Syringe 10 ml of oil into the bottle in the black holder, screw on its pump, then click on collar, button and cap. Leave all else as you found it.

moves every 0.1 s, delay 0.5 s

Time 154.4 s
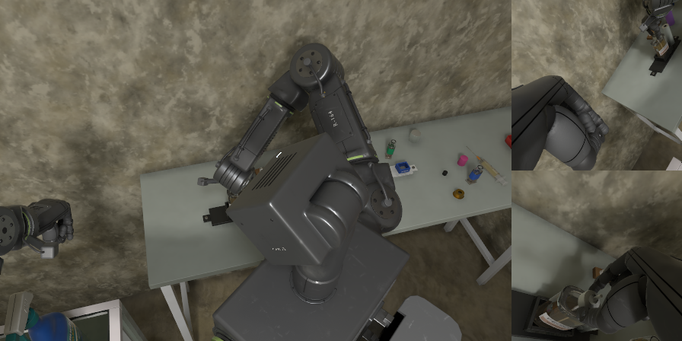C551 R487723416501600500513500599011t515523604i514555606m505538552r492536547l482535543e533631423 L414662343500600500485500401000t517463567i514460605m505463563r492466556l482467550e415632247

R503500499500433500500i499501500m500500505r500499503l500499504e588535515
R503499500500432501500t499500500m500500504l500500502e588536506
R502499500500432501500i499500500m500500503r500500502l500500501
R501499500500437501500m500500502l501500501
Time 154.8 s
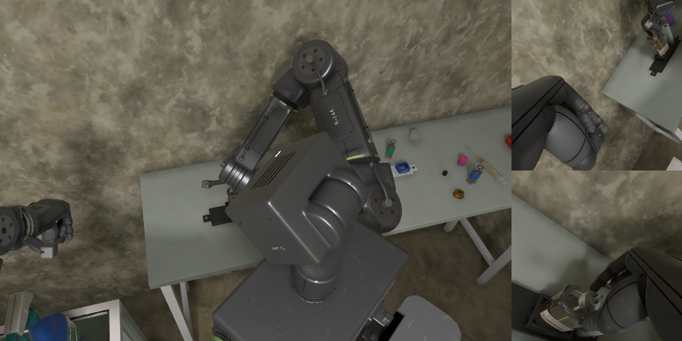C551 R486723416501600500492500600016t515519604i514559605m505537554r492536548l482534544e534629422 L413662342500600500485500401000t517463567i514460605m505463563r492466556l482467550e415631247

R500499500500442501500
R500499500499448502500r500500502
R499498501499452502500l500500501e508509499
R499498502499455502500e502515502
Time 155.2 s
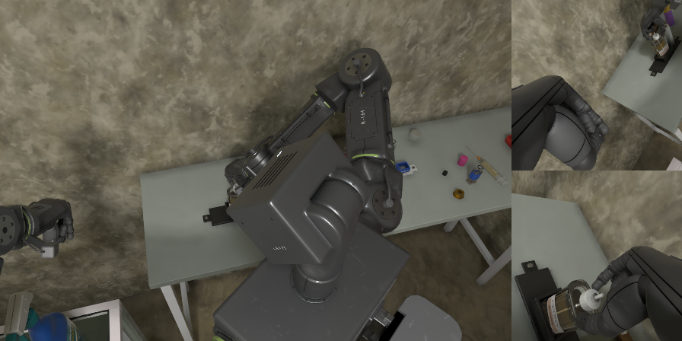C551 R487723416502600500424502565019t513517604i513561605m505537561r492534552l482533548e560638427 L414661343500600500485500401000t517463567i514460605m505463563r492466556l482467550e415632247

R499498501500453502500r500500501e496523504
R500499500500446501500e489526506
R501499498499438501500
R500498497499433501500
